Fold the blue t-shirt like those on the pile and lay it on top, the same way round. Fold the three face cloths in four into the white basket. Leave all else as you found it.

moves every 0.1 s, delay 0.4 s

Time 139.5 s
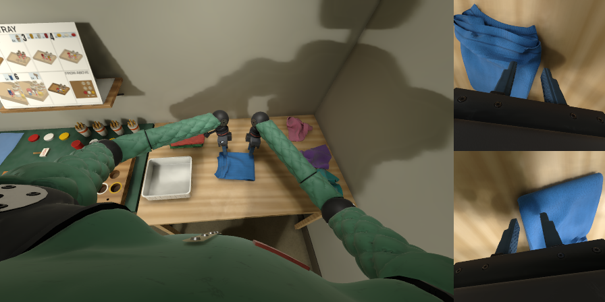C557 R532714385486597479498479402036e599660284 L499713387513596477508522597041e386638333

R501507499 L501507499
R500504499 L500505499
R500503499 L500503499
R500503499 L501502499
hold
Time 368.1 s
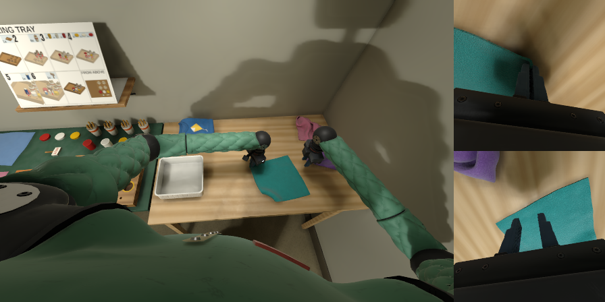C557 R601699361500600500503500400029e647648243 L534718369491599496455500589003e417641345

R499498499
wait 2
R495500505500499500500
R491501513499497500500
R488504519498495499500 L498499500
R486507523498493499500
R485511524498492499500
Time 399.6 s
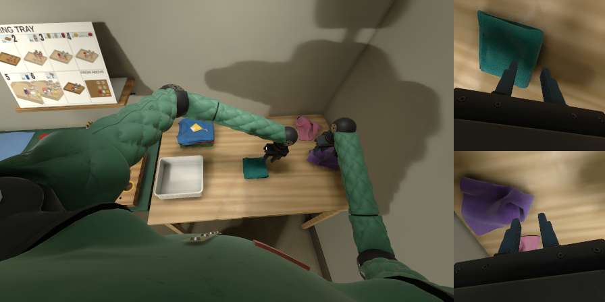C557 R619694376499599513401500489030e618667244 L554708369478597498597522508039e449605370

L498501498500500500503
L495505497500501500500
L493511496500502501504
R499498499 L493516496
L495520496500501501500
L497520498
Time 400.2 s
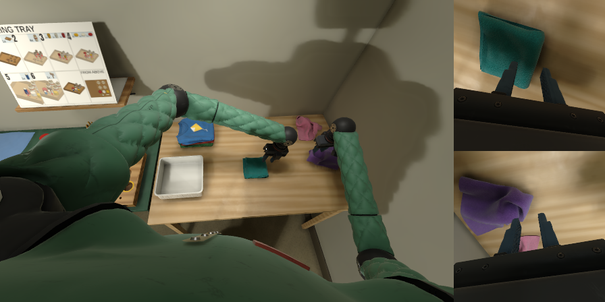C557 R619694376499599513401500489030e618667244 L553709368478597498597523507040e449606370

L499517499
L499513499
L498507498500500500496
hold
L497499499501500500495
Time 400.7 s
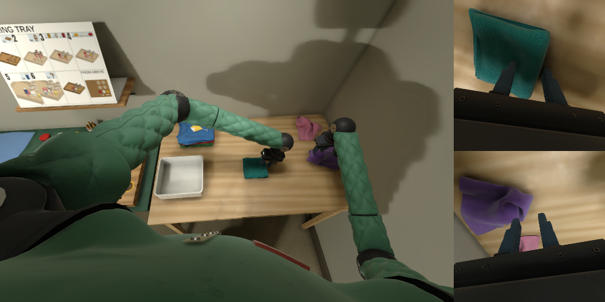C557 R619694376499599513401500489030e618667244 L551719367476597499597524505043e450611367

hold
L497499500500500499495
hold
L497500499500500500496
L496500499
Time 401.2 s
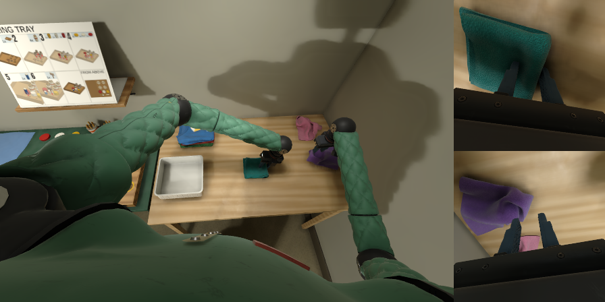C557 R619694376499599513401500489030e618667244 L551722367475597499597525505035e450612367

L497499499500500500496
L497499499
L497500499500500499496
L496500499
L496500499500500500494
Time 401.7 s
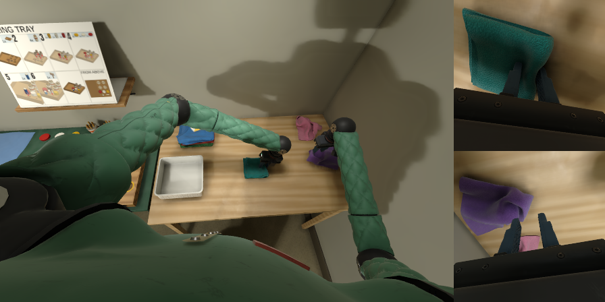C557 R619694376499599513401500489030e618667245 L550722367476597499597524505023e449612367

L496500499
hold
L497500499
L497500499500500500493e505499500
L498500499500500500493
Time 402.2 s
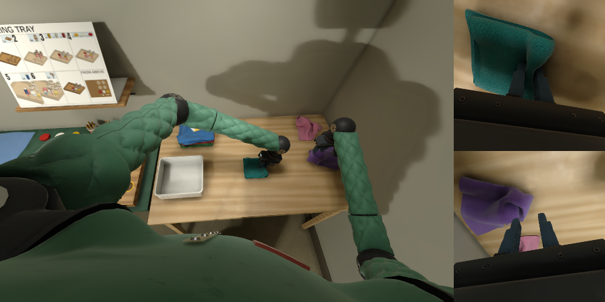C557 R619694376499599513401500489030e618667245 L549722367476597499597524505015e448612367

L498501499500500500494
L498501499500500500494
L497501499500500500495
hold
hold
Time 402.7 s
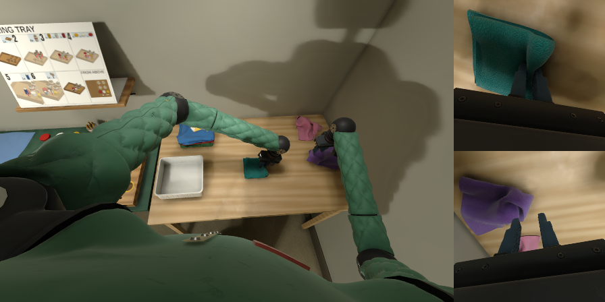C557 R619694376499599513401500489030e618667245 L549722367476597499597524505010e449611367

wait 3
L497493499500500499500
L496484499
L494475499500500498500
L492468498500500498500
L489464498500499498500
L487463497500499498500
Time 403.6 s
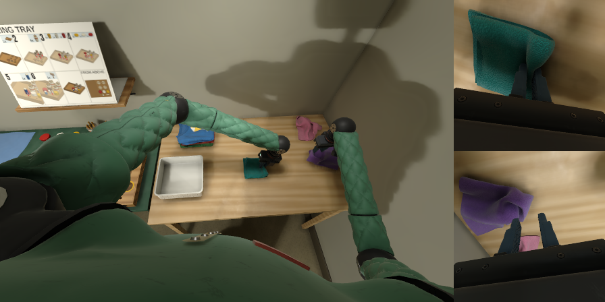C557 R619694376499599513401500489030e618667245 L548719367476597499597524505010e446610368

L485466497500500498500e481482507
L484468496500500498500
L480468496500500498500
L476470496499500498500
L472470495
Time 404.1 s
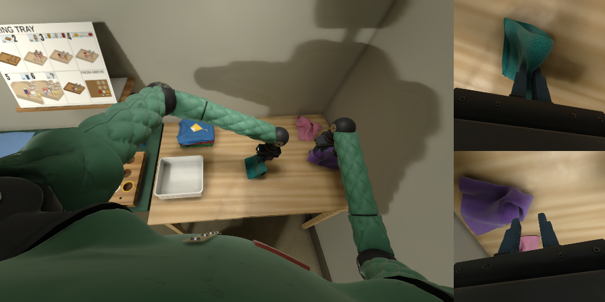C557 R619694376499599513401500489030e618667244 L543702366480598499598520506010e435601372

L469471494500500498500
L467475494
L465476494500500498500
L466479494500500498500e465486496
L464482494500500498500e464486494
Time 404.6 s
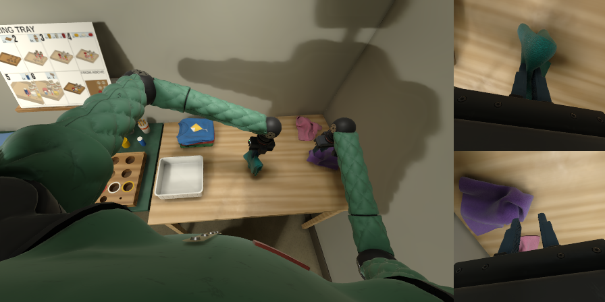C557 R619694376499599513401500489030e618667244 L531686364484599499599516506010e418592374

L465488493
L466490494500500499500
L465492494
L464493493
L462493492
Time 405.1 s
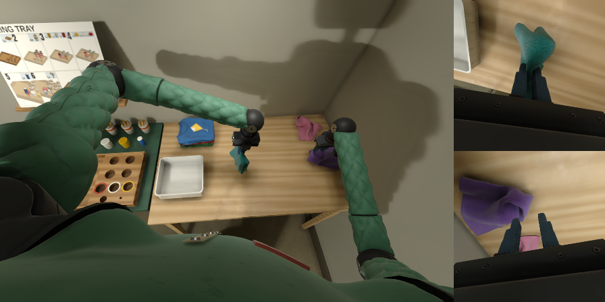C557 R619694376499599513401500489030e619667244 L512675362488599500599512506010e397584371

L461494493500500499500
L461495493
L460495492e465489481
L462495492e467488481
L462496493e467490479
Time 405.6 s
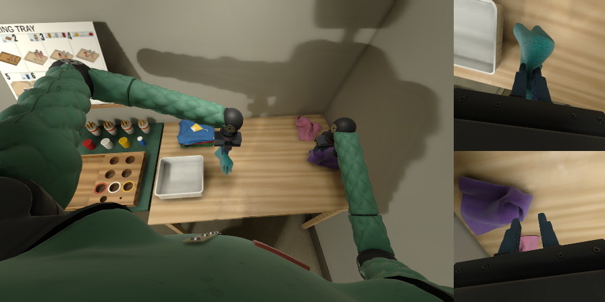C557 R619694376499599513401500489030e619667244 L493671358488599500599512506010e376580363

L461498493
L462498493
L461499493
L460500493
L459500493
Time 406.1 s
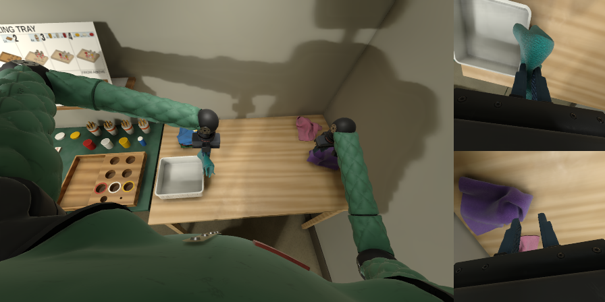C557 R620694376499599513401500489030e620667245 L471669355489599500599511506010e356574350

L460500492
L461501493e475489471
L462502494500500501500
L465502494
L469504494
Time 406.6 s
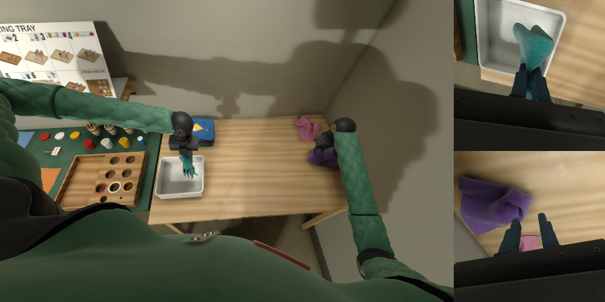C557 R620694376499599513401500489030e620667245 L449670352489599500599511506010e337569333

L475509495500500501500
L481514496
L487516497500499501500
L492514497500500501500
L497508498
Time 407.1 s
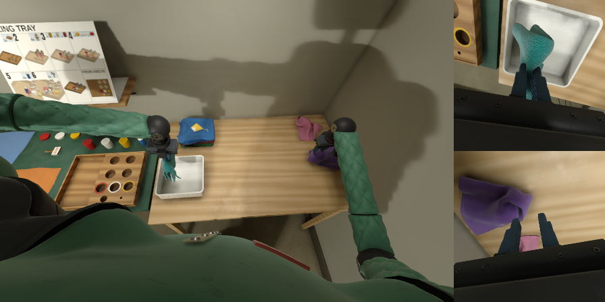C557 R620693376499599513401500489030e620667245 L430672350488599499599512506010e326564318

hold
hold
hold
hold
hold
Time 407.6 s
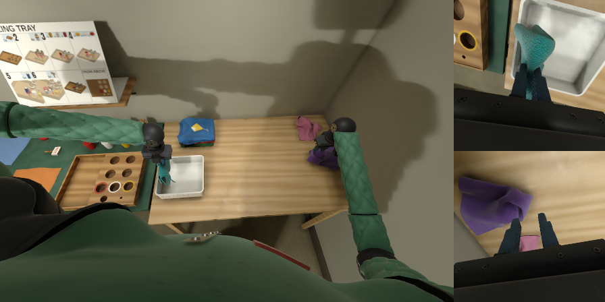C557 R620694376499599513401500489030e620667245 L424680349486599499599514506010e325566316

L503498499
hold
hold
hold
hold
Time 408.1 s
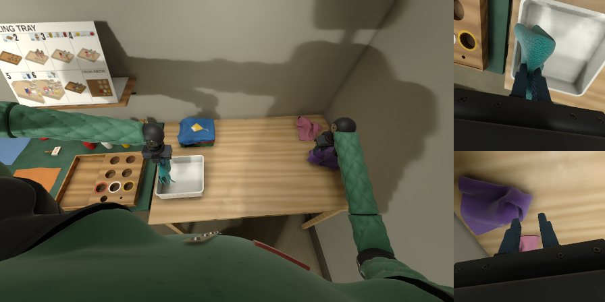C557 R620694376499599513401500489030e620667245 L424679349486599499599514506010e326566316

hold
hold
hold
hold
hold
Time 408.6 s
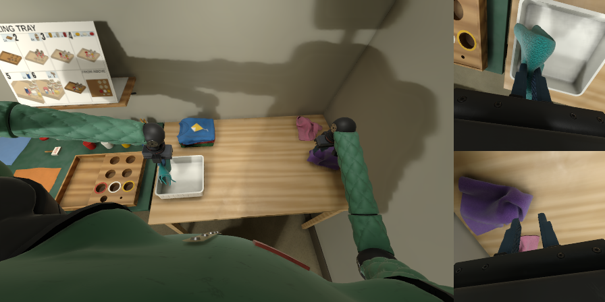C557 R620694376499599513401500489030e620667245 L425679349486599499599514506010e326566316

hold
hold
hold
hold
hold
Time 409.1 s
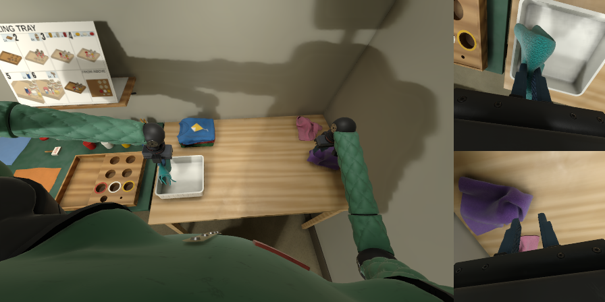C557 R620694376499599513401500489030e620667245 L425679349486599499599514506010e326566316

hold
hold
hold
L506499499500500499500
L512499499500500497500
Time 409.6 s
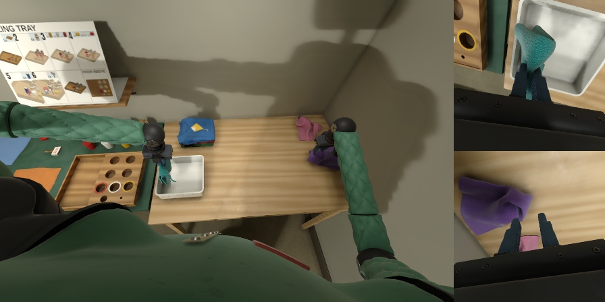C557 R620694376499599513401500489030e620667245 L425679349486599499599514506010e326566316

L519500500501500495500
L523501501501500494500e511504515
L525503501500500493500
L526504502500500492500
L528506502501500491500
L529508501501500489500
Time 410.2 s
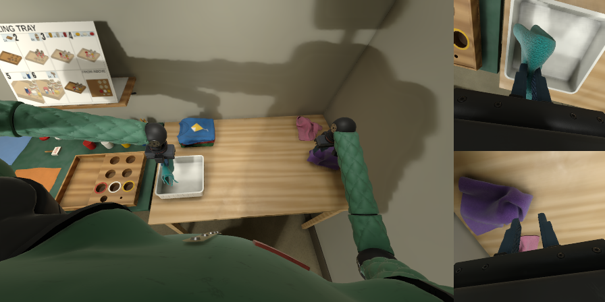C557 R620694376499599513401500489030e620667245 L431680349491600500599509506010e328567320

L526511501501500488500
L522515502501500488500
L513519500501500488500
L503520499501500489500
L497521498501499491500
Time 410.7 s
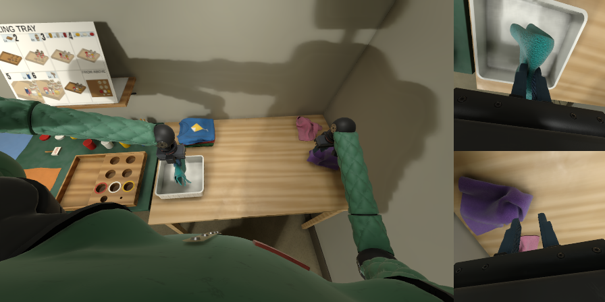C557 R620694376499599513401500489030e620667245 L445684351508600500600492506010e332572325

L495519497501499492500
L488516497501500493500
L481512497501500495500e492495490
L479512497501500496500
L481513496
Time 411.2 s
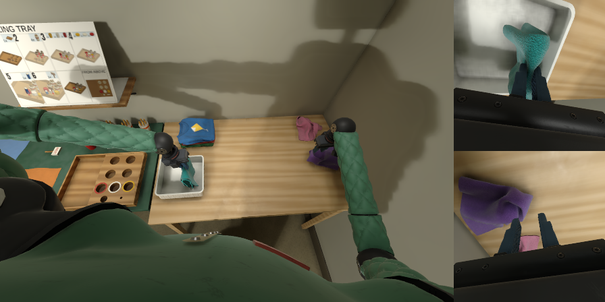C557 R620694376499599513401500489030e620667245 L449696351527596501596473506010e331576321

L483513496500500499500
L486512497
L490510497
L493508498
L497503499
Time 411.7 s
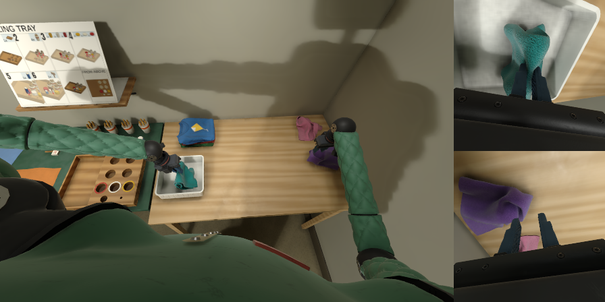C557 R620694376499599513401500489030e620667245 L439704350534594502594466506010e327574315

hold
hold
hold
L502493498
L504487499500500499500
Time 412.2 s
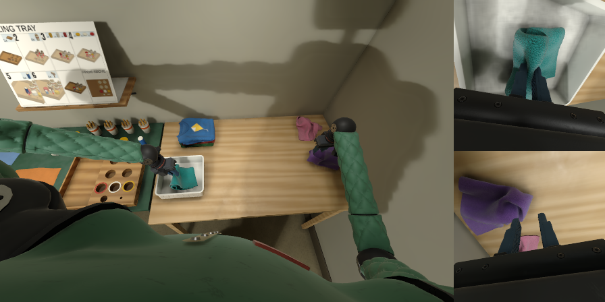C557 R620694376499599513401500489030e620667245 L434709350534594502594466506010e326574314

L507482499500500498500
L509479499500500498500
L511477500500500497500
L515477501500500496500
L519478501501500496500
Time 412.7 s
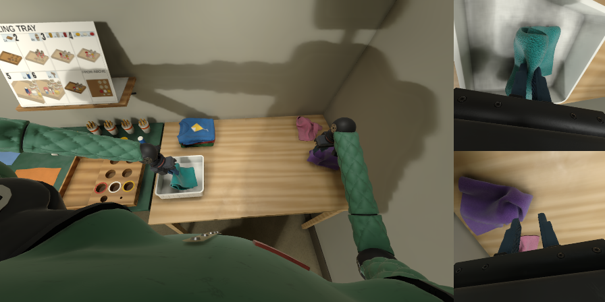C557 R620694376499599513401500489030e620667245 L436704350535593502593465506010e325573313

L522479501501500496500
L524486501500500496500
L525492501500500496500
L525497501500500496500e513507519
L522500501500500496500
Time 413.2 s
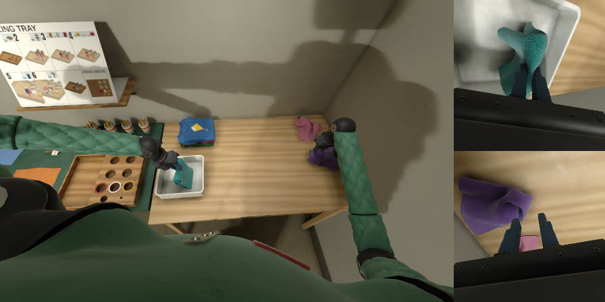C557 R620694376499599513401500489030e620667245 L444693351541591503591459506010e324570313

L518500501
L513500500501500498500
L508499499
hold
hold
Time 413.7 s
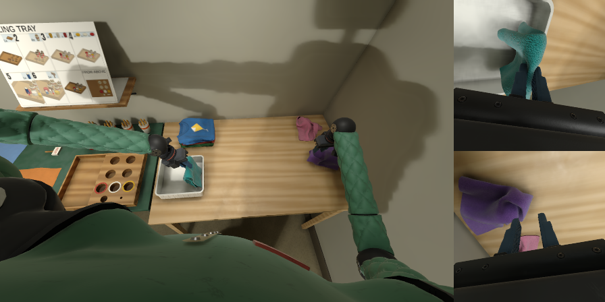C557 R620694376499599513401500489030e620667245 L456692352546589502588454506010e329574320

hold
hold
hold
hold
hold
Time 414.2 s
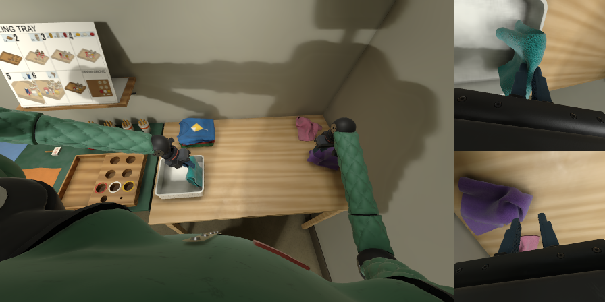C557 R620694376499599513401500489030e620667245 L457692352547588503588453505010e330575321

hold
hold
hold
hold
hold
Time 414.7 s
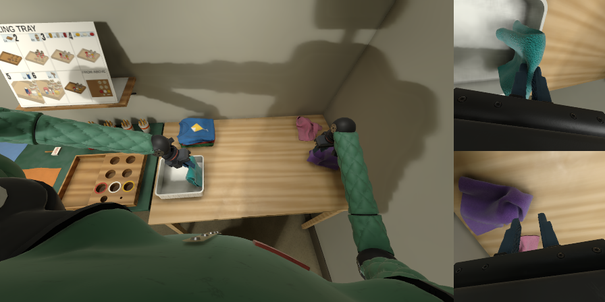C557 R620694376499599513401500489030e620667245 L457692352547588503588453505010e330575321

hold
hold
hold
hold
hold
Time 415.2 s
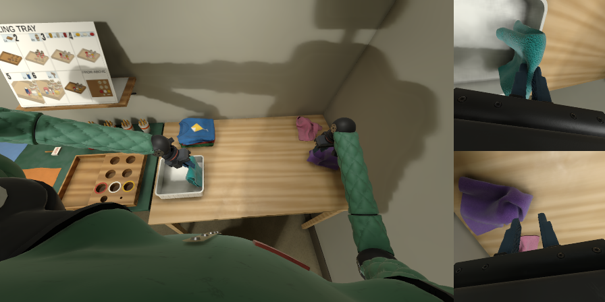C557 R620694376499599513401500489030e620667245 L457692352547588503588453505010e330575321

hold
hold
hold
hold
hold
